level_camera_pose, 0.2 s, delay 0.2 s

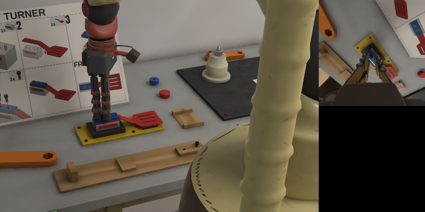R -122 703 1170, 0 100 -1, 21 1 98, 16. Camera 1594, 2 51 86, 100 -3 0
R470676543500600499521501598016

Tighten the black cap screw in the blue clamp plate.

R469676544500600499431501573016
